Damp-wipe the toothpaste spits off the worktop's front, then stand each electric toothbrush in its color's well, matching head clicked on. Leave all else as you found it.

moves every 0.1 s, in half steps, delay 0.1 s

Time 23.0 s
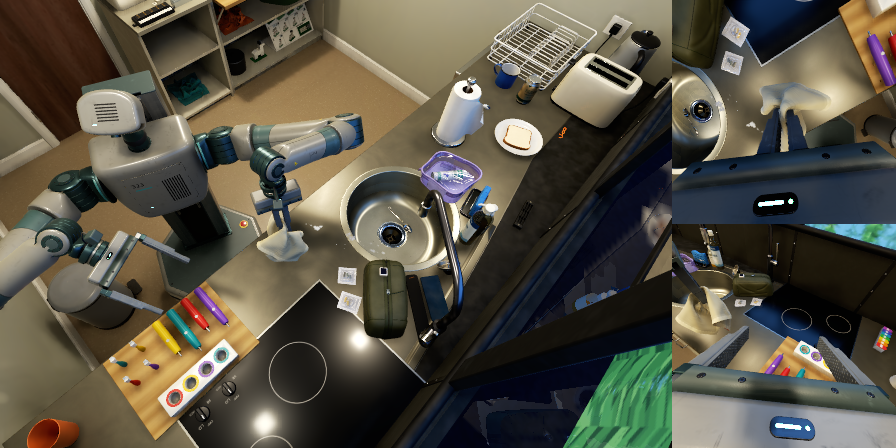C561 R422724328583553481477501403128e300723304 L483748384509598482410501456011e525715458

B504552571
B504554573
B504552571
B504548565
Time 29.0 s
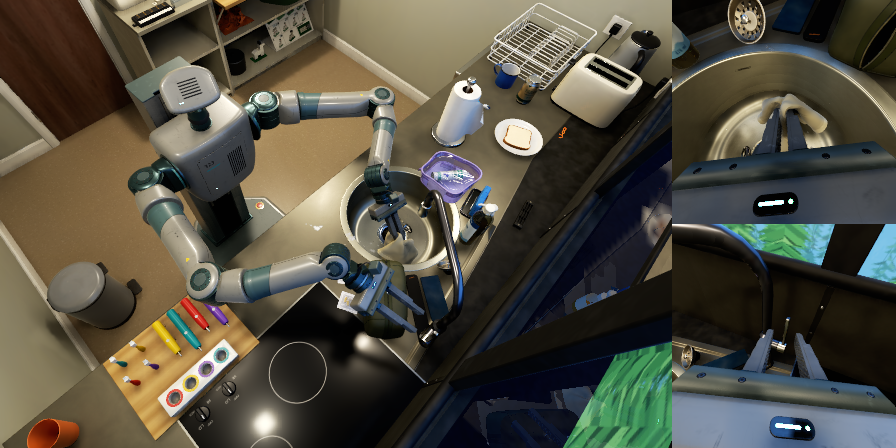C561 R566732304579543457452500412040e432730329 L575800393541573445419500441010e553749515

R499494494498502498500
hold
R498498500
hold
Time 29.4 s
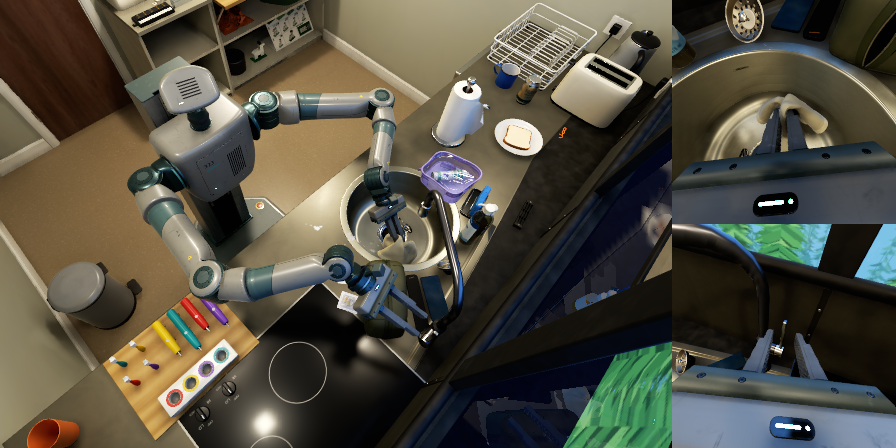C561 R567731303579542456452500413040e432730330 L575801393541572444419500441010e553750515

hold
L496494499498502498500
R496496499
L498496498
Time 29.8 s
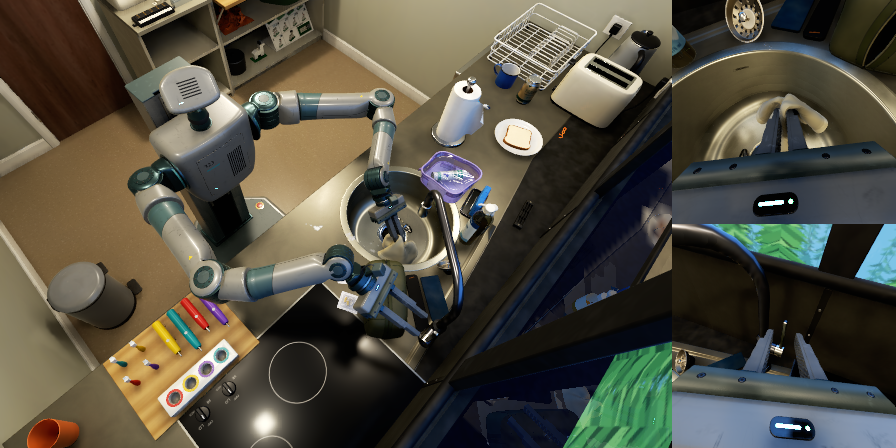C561 R567731303579542456451499413040e432730330 L574800393541572444419500441010e553750516

hold
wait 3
R516508489
R537520477
R555530468
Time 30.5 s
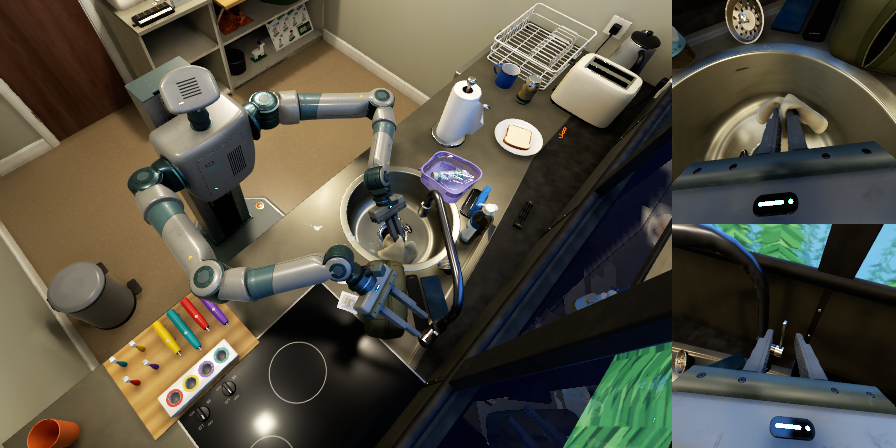C561 R568731302579542456452500413040e434730332 L574800393541572444419500441010e553750516

R559532465
R553530468 L498496500500502500500
R544524472
R527516481
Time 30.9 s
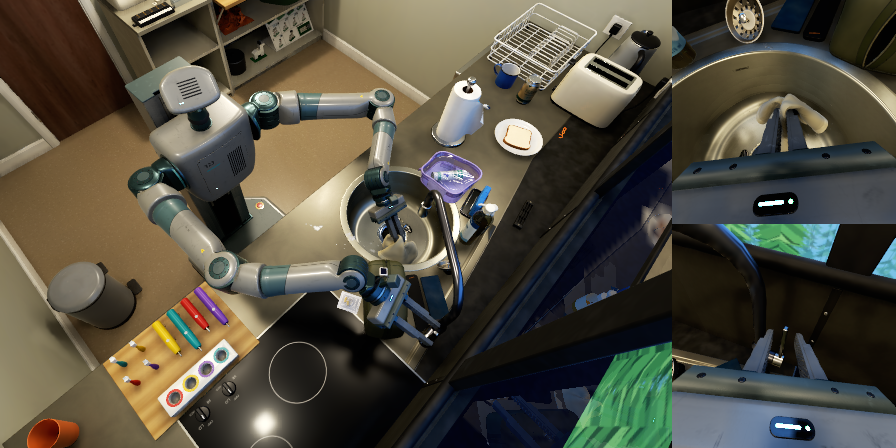C561 R577737297579543456452500412040e443731340 L575801393541572444419500441010e553750516

hold
hold
hold
R496498501
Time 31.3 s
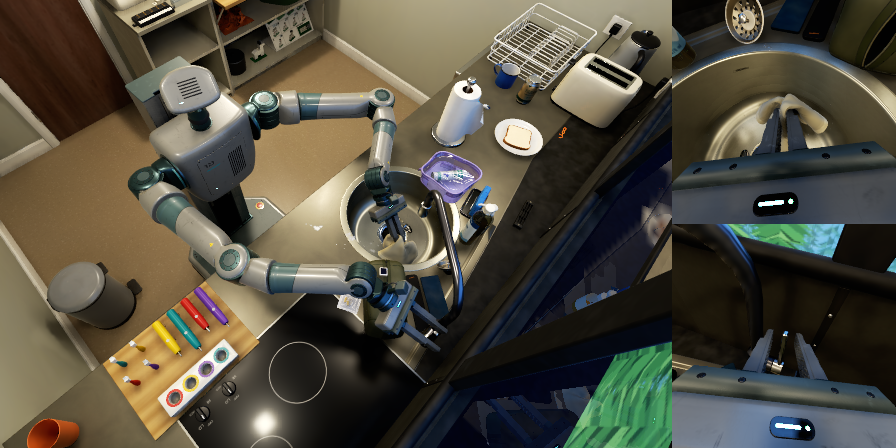C561 R580738295579542456452499412040e446731343 L575800393541572444419500442010e553750516

R496498501500500500466
hold
hold
hold
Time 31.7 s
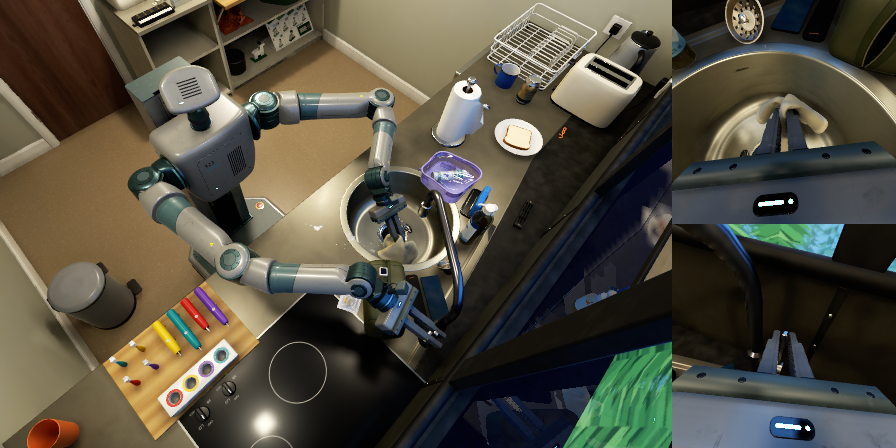C561 R581738295579542456451500413011e446731343 L575800393541572444419500441010e553750516

R494496501498500498500
R492496501493500493500
R489496506488500488500
R485496509485500484500
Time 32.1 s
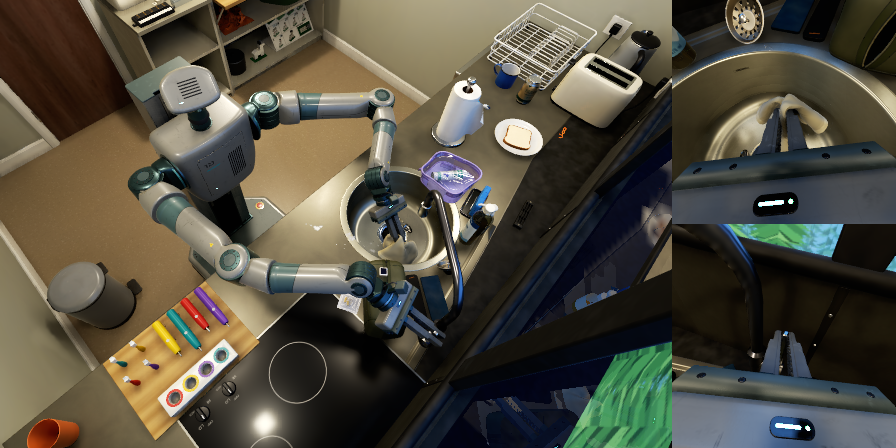C561 R580738296580540454450499413011e445732341 L575800393541572444419500441010e553750516

R483496509483498483500
R484498511480498481500
R484498511483496483500
R487500508486496488500
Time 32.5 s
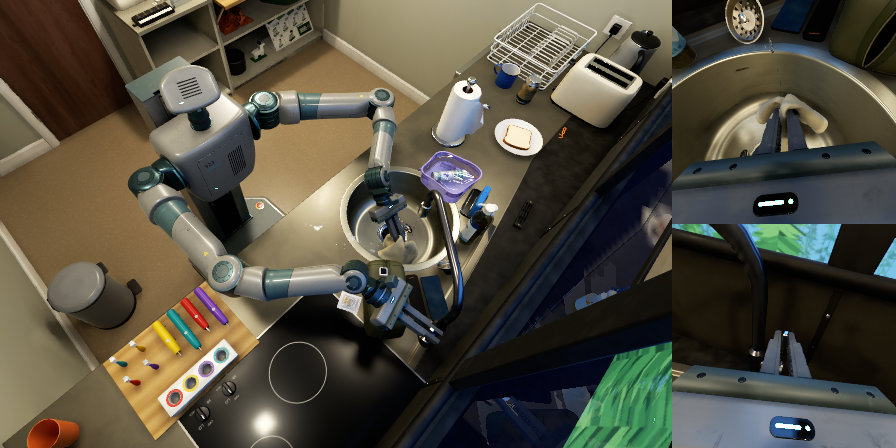C561 R579738297582527450449496414011e439738335 L575800393541572444419500442010e553750516

hold
hold
R494502501498496500500
hold
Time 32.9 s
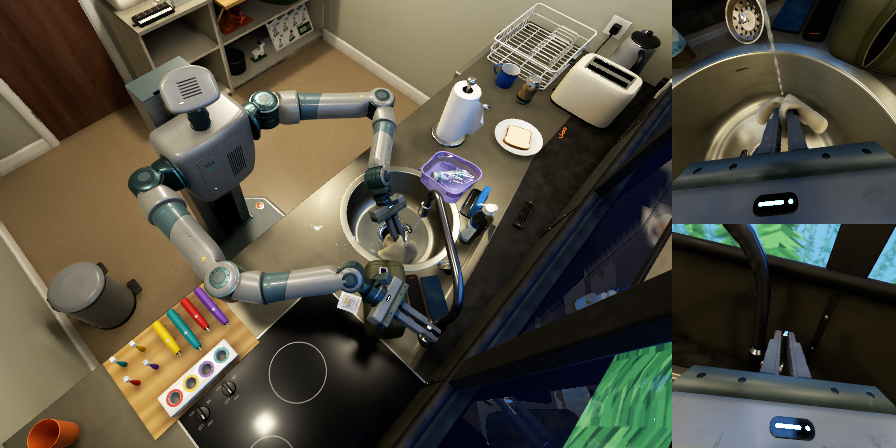C561 R578738298583523450449495414011e438739333 L575800393541572444419500441010e553750516

hold
hold
hold
hold
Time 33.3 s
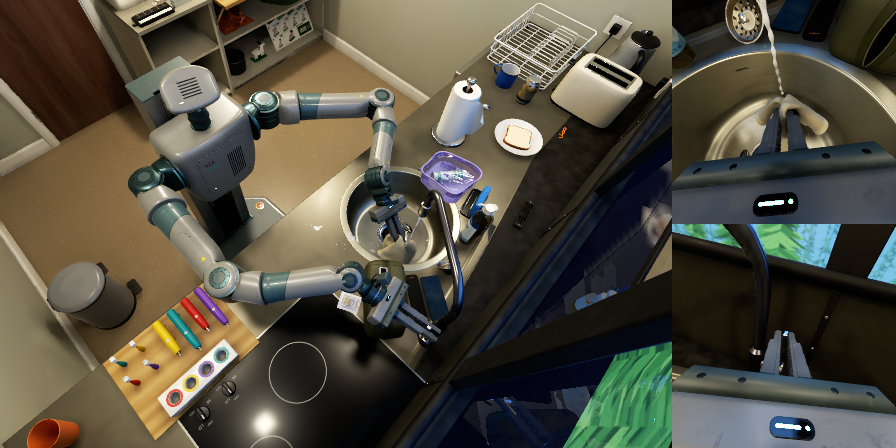C561 R578738298583523450449495414011e438740333 L575800393541572444419500441010e553750516

hold
hold
hold
hold
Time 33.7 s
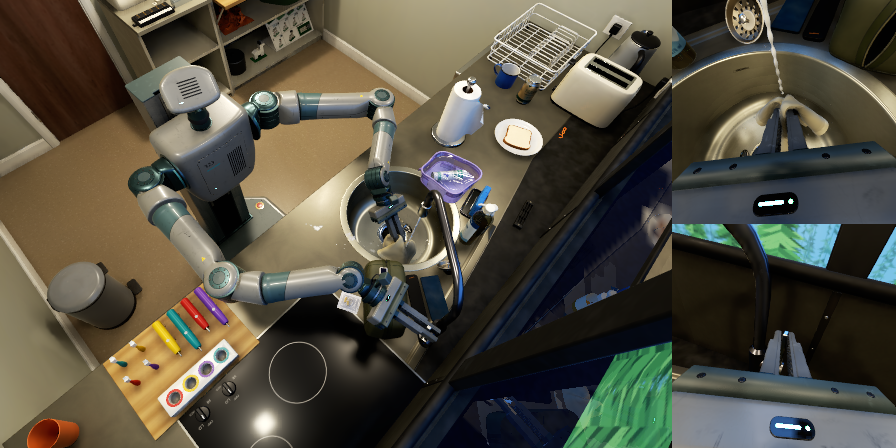C561 R578738298583523450450495414011e438740333 L575800393541572444419500441010e553750516

hold
hold
hold
hold
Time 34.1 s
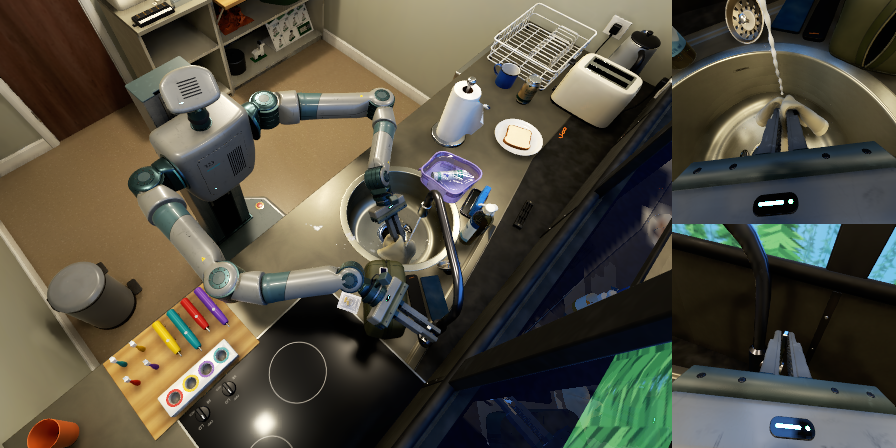C561 R578738298583522450450495414011e438740333 L575800393541572444419500441010e553750516

hold
hold
hold
hold
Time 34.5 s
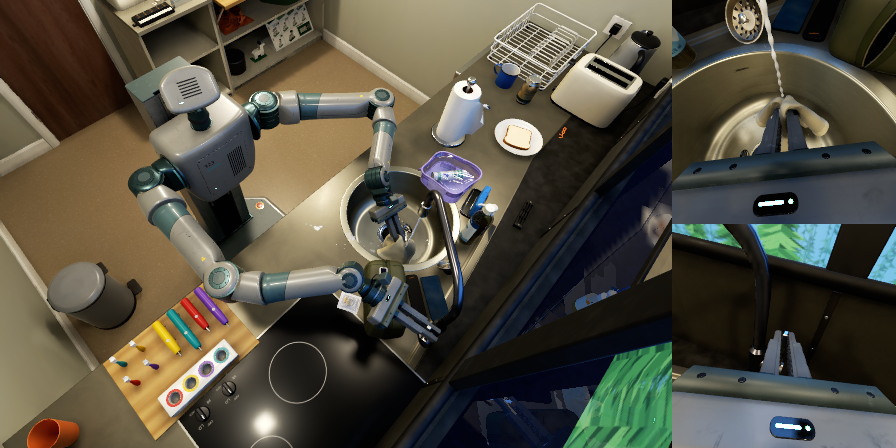C561 R578738298584522450450495414011e438740333 L575800393541572444419500441010e553750516

hold
hold
hold
hold
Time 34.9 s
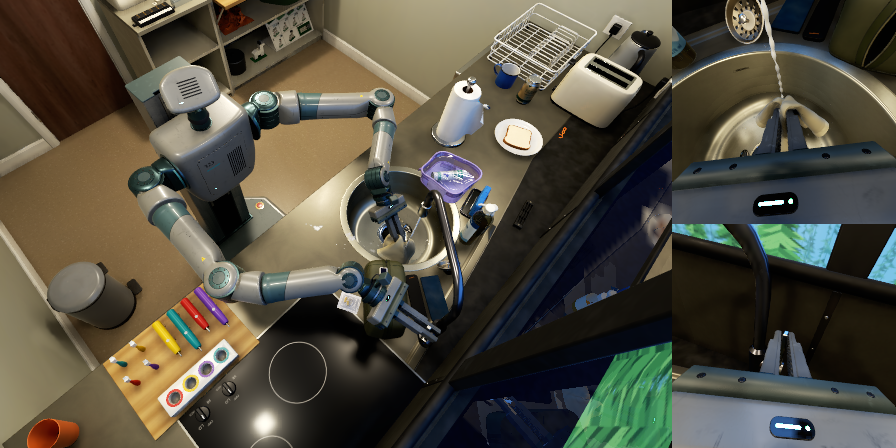C561 R578738298584522450450495414011e438740333 L575800393541572444419500441010e553750516

hold
hold
hold
hold
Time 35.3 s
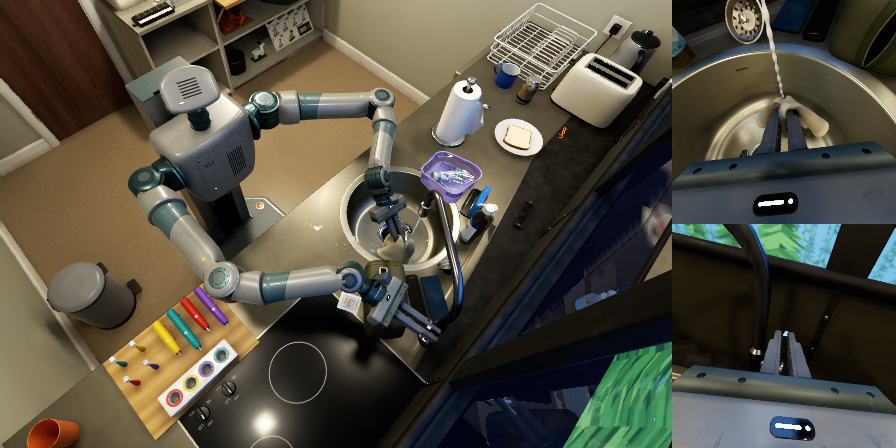C561 R578738298584522450450495414011e438740333 L575800393541572444419500441010e553750516

hold
hold
R499502496505496507500
R503502491513496514500
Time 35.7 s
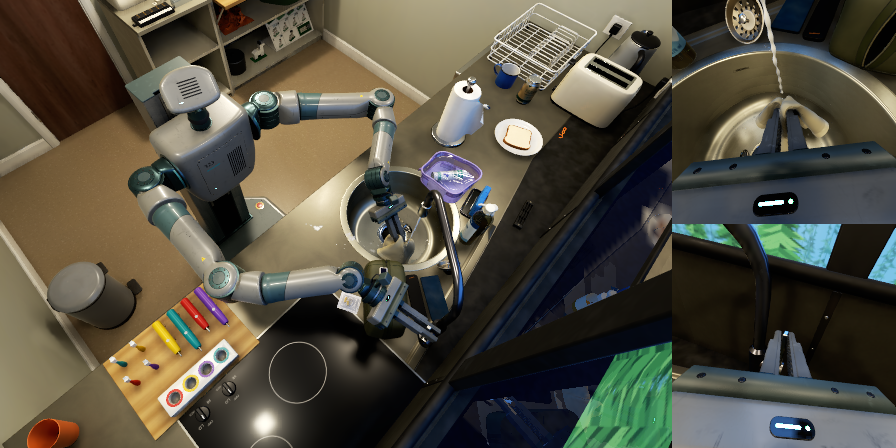C561 R578738298583523450450495414011e438739333 L575800393541572444419500441010e553750516

R506502489518498519500
R508502486520498521500
R508502486518498519500
R508500486515498516500
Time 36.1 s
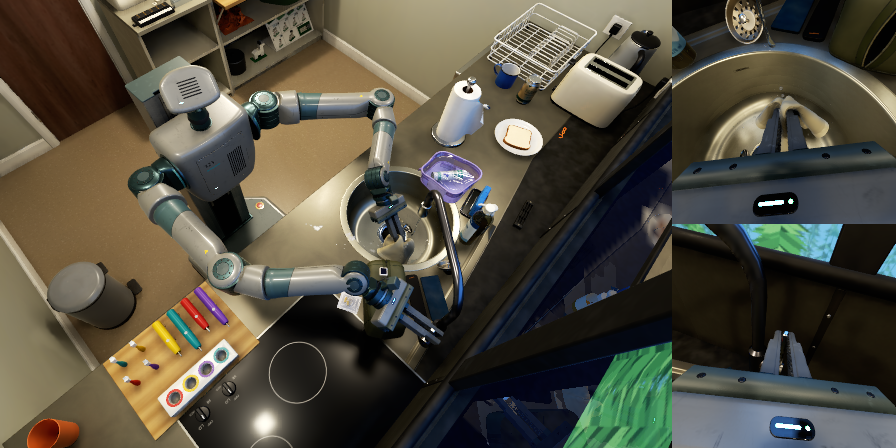C561 R580738296581537454451498413011e443733339 L575800393541572444419500441010e553750516

hold
R501498494505500503529
R499496496500500500500
hold
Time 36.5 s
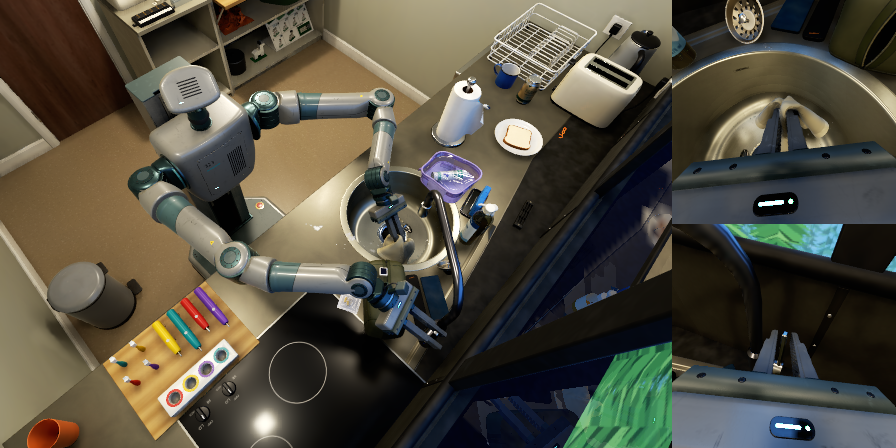C561 R581738294579542456451500413040e446730344 L575800393541572444419500442010e553750515

hold
R491494506 L494492503500500500500
R471484517 L490472510502500502500
R444474528500500500540 L483448517507498505500
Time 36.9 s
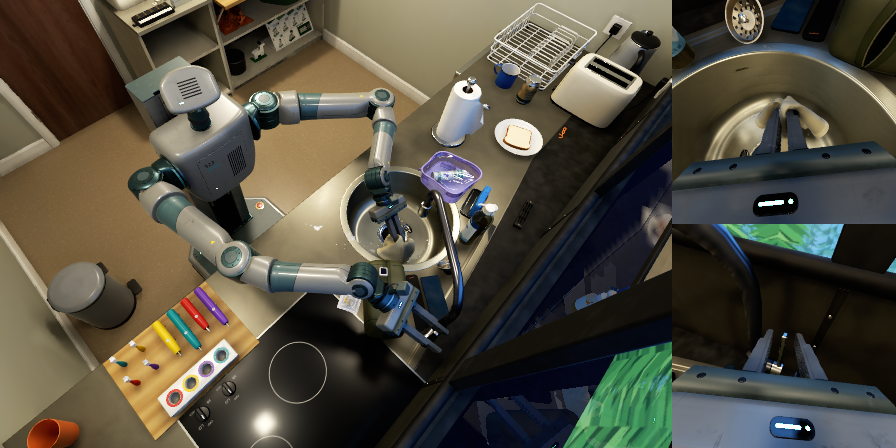C561 R580738295579542456451500413040e446730343 L574800393540572444419500441010e553749516

R420466543500500500540 L478424524509496506500
R404464556502500502540 L473410529512496508500
R398466591503496504540 L472404535512496508500
R388478589503498508536 L473402541512496508500
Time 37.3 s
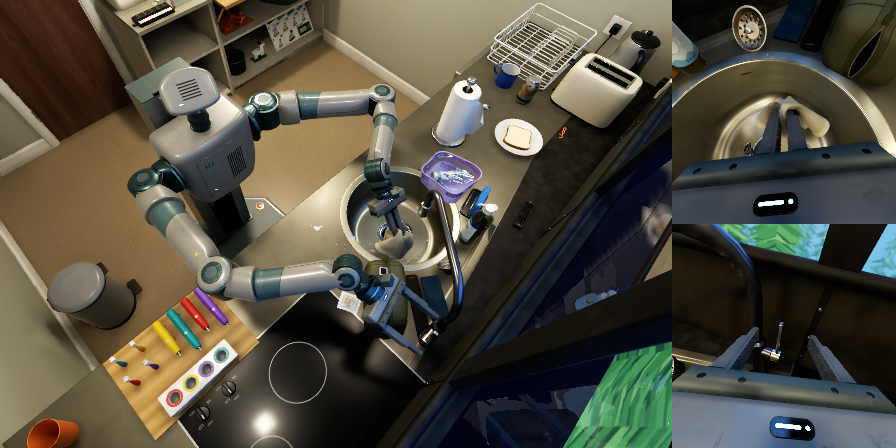C561 R568733302579543455450500413119e433728331 L571787397539577449420500439010e553742516

R385496585506498509500 L474404535512496510500e497442492
R382506582506500511500 L473406531512494510500e496442487
R381506584508500511500 L471404532512494510500e494440491
R379504586506500511500 L470404538514494510500
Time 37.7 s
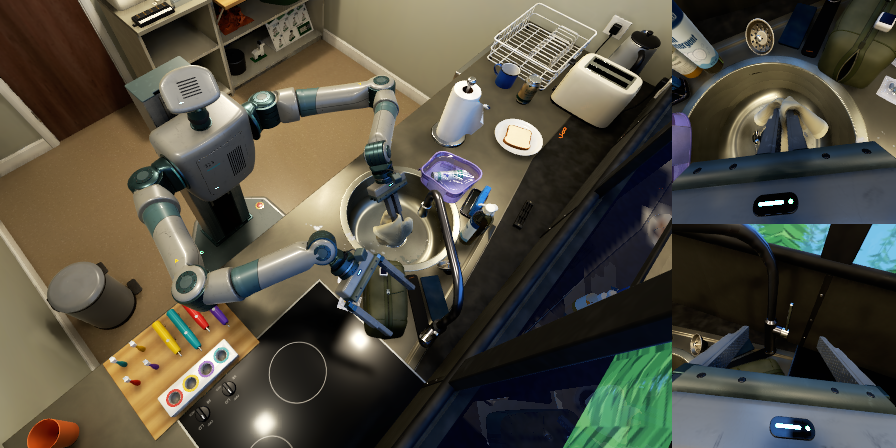C561 R551733316577547456451500413128e421726323 L567773402536582455422499437010e552733516

R380502590506500513500 L469410544514494512500
R380504590506500513500e456486479 L466420551517492513500
R380504588508502513500 L462434560517490515500
R382504588508502513500 L457446569520490519500
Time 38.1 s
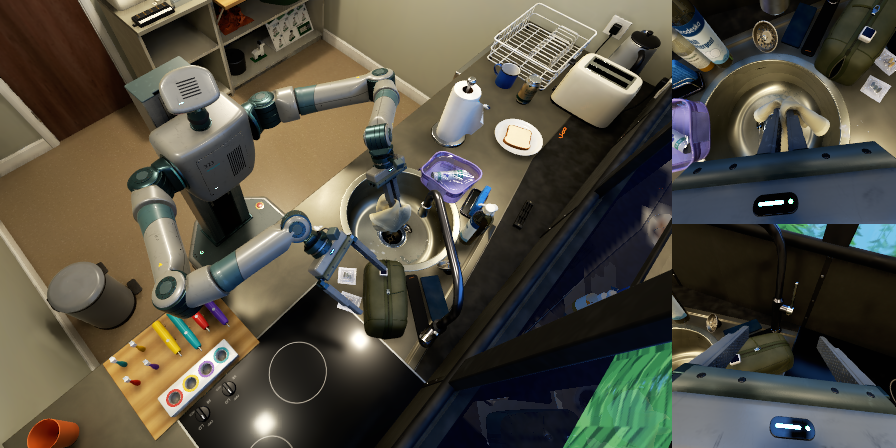C561 R533733330574553458451500413128e412724318 L563760410532587462424499435010e551725516

R379504586506502513500 L455458579522488522500
R382504590506500513500 L451468590525486524500
R380504588506500511500 L448476597527486526500e491472516
R382502588506500511500 L444480599527486528500
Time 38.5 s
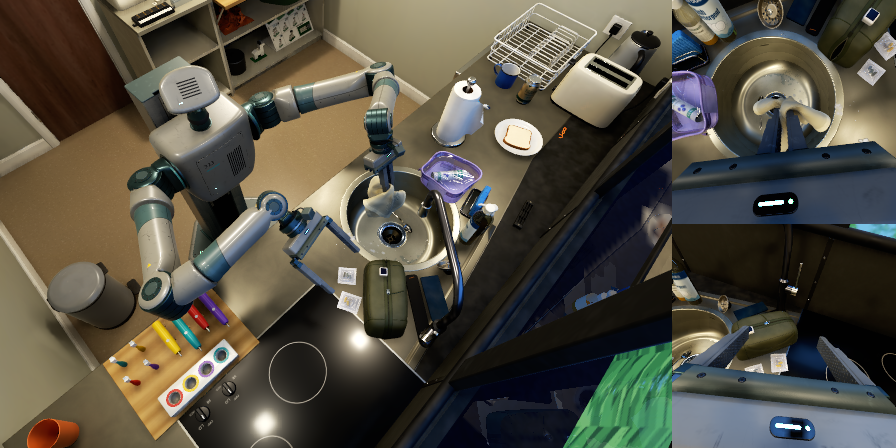C561 R515734343570558459450500413128e407719317 L556755423523594475429498430010e549721519

R380504588506502513500 L445482601527484528500
R382504588506502513500 L445482601527484528500e484468527
R382504590506502513500e480444512 L445482603527484528500e480458534
R382504588506500513500e474432515 L445482601527486528500e474450539
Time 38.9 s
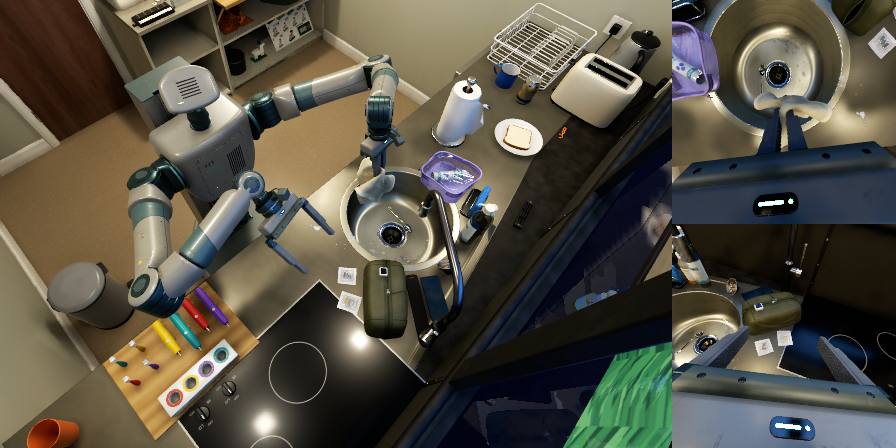C561 R497735357567563461449500414128e404714318 L548753439510599490434499425010e547717524

R405500570506500509500e478440514 L453484581522488522500e477462532
R437500544 Le487474517
hold
hold
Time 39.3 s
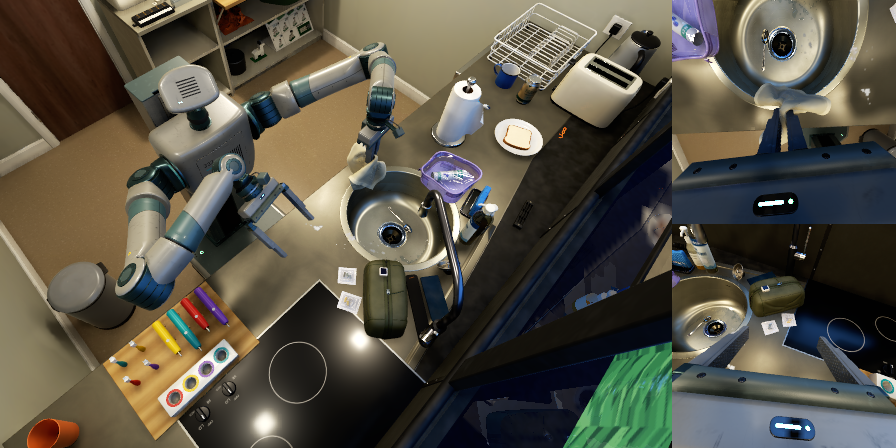C561 R485735366565566462449500414128e400706319 L542751449500600499438500422010e544712529

L498498500502498502500
L496496503
hold
hold
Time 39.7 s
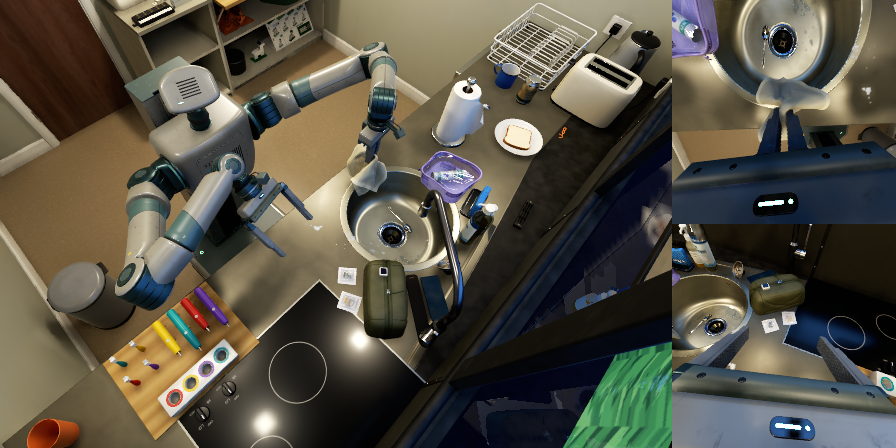C561 R485735366564567462449500414128e400706319 L542751449499600500438500421010e544712529

hold
hold
hold
hold
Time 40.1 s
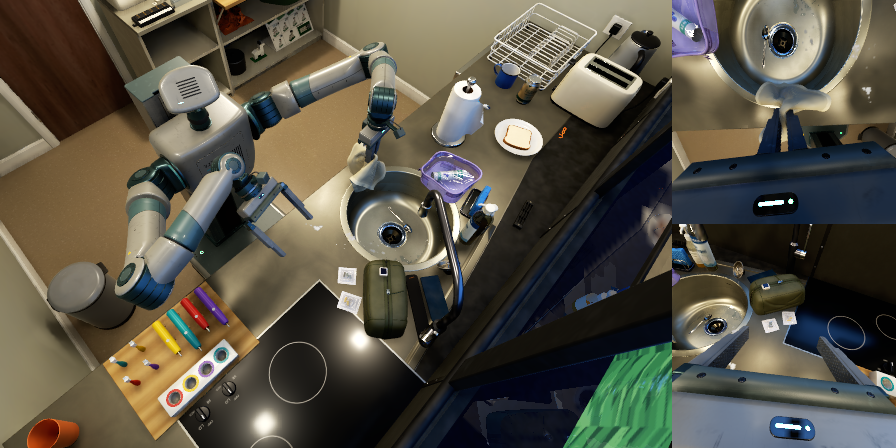C561 R485735366564567462449500414128e401706319 L542751449499600500438500421010e544712529

L498498498502496500500
hold
hold
hold
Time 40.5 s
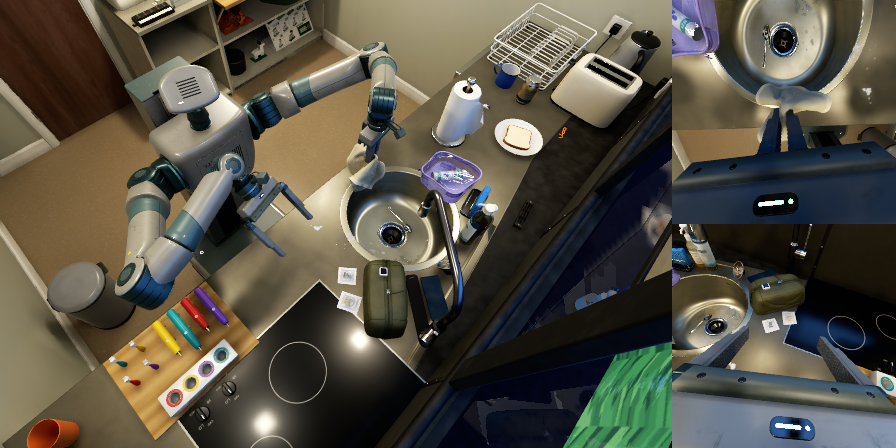C561 R485735366564567462449500414128e401706319 L543751449499600501439500421010e544711529

L496496501
hold
hold
hold
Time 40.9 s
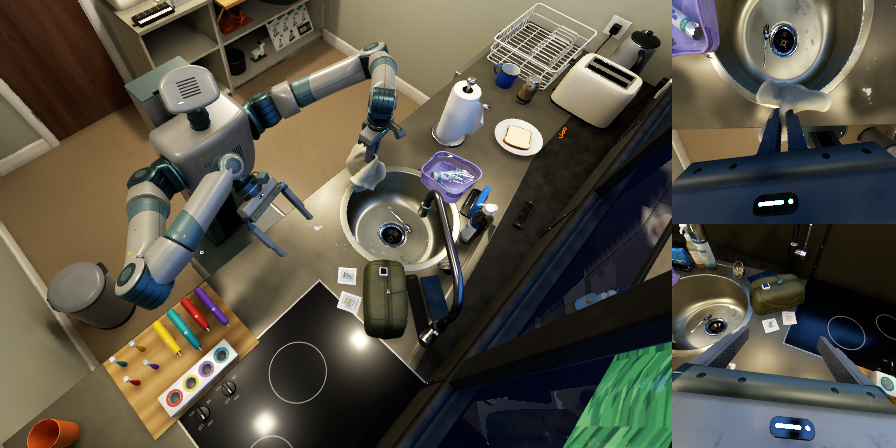C561 R485735366564567462449500414128e401706319 L542751449499600501439500421010e544711528

hold
hold
hold
hold
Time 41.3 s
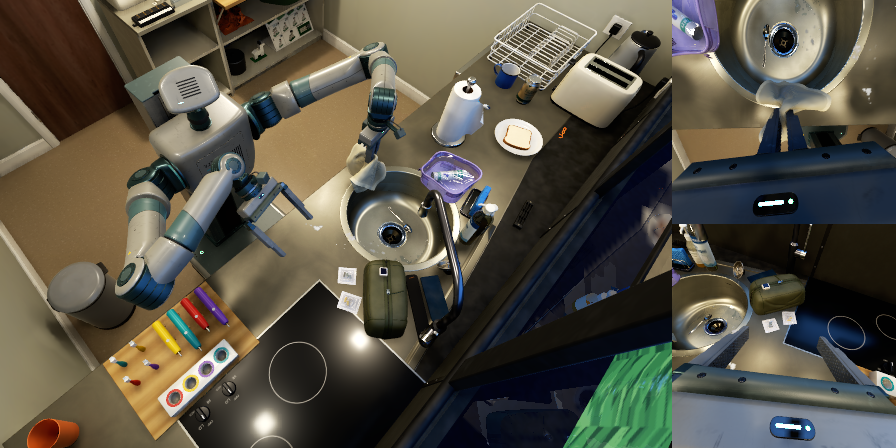C561 R485735366564567462449500414128e401706319 L542751449499600501439500421010e544711529

hold
hold
hold
hold
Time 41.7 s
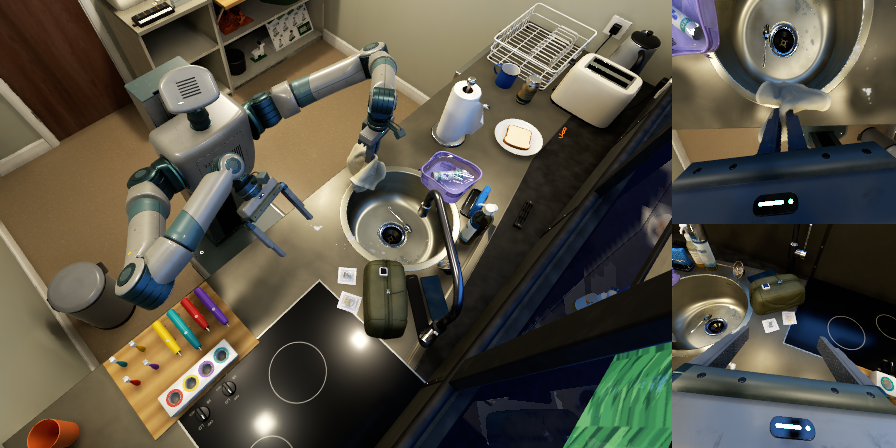C561 R485735366564567462449500414128e401706319 L542751449499600501439500421010e544711529

hold
hold
hold
B500499499
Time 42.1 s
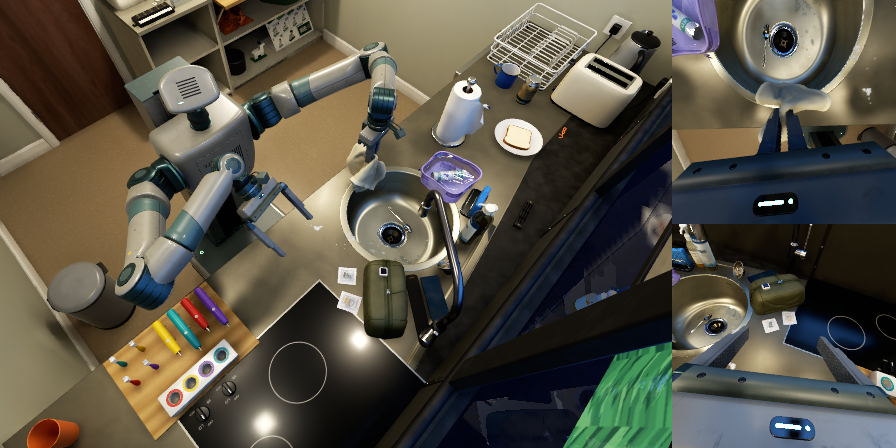C561 R485735366564567462449500414128e401706319 L542751449499600501439500421010e544711529

B498492494
B495480485
L491496497500500498500 B492465475
R486498492 L486492492 B489453465
